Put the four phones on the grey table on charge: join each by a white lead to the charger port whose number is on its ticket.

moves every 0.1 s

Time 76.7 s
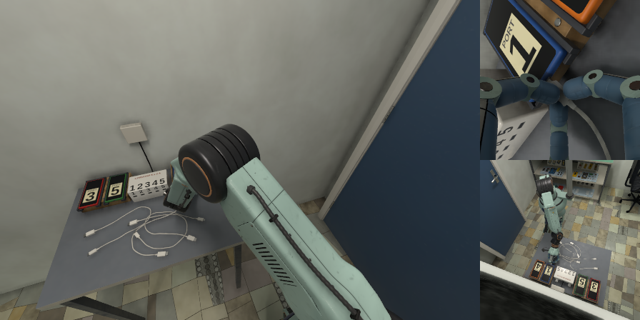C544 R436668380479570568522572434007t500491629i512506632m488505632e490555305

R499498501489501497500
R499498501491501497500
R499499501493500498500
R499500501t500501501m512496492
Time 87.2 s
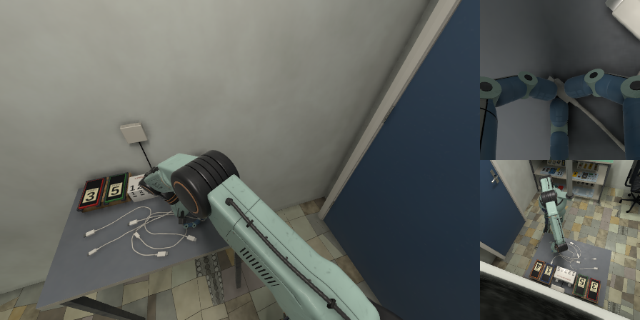C544 R459677346551586491416552516010t500489632i513506633m487506633e481572308

Rt500504500i500501499m500501499
Rt500504500
Rt500505500
Rt500500499i499500500m501500500
Rt500501499i496499498m504499498
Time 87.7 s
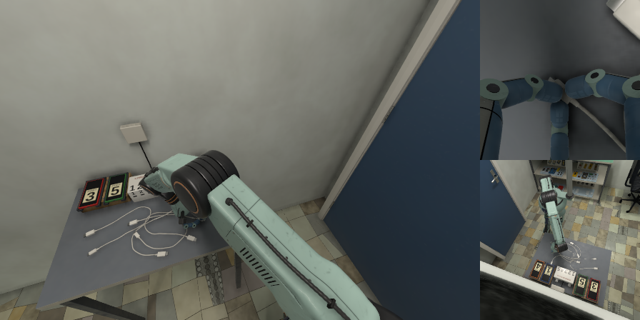C544 R459677346551586491416552516008t500494632i513507632m487507632e481572308

Rt500501498i495498497m505498497
R500499500t500502499i494498497m506497497
R500498500t500502498i493497496m507497496
R500496500t500502499i492497496
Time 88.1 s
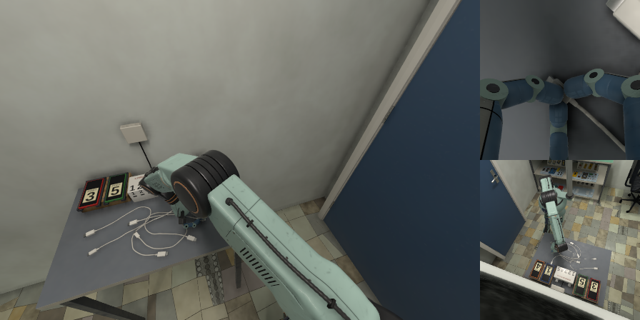C544 R459676346551586491416552516006t500495631i513505632m487506632e481572308

R500495500t500502498i492497495m508497495
R500493500t500502499i491498495
R500491500m509498495
R500490500
